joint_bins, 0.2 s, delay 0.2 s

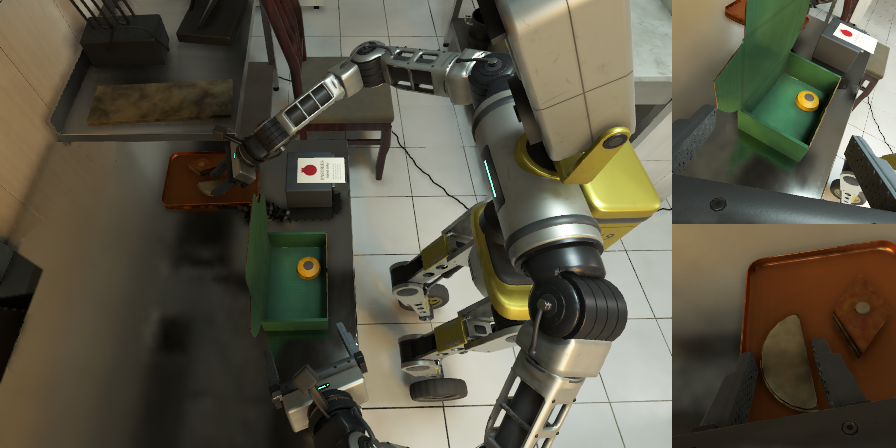R joints 66 42 -81 80 -141 41 48, 650 -220 34, 73 11 -67, 15 -99 0, 48. L joints 19 43 9 113 -82 91 -40, 420 227 199, 28 -81 -52, -94 -33 0, 110. Torso joints 422. Base. Camera 390 385 846, -3 -51 -86, -100 4 2

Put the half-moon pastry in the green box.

127 127 128 127 128 127 128 100 128 128 128 128 128 128 128 255 128 128 128 128
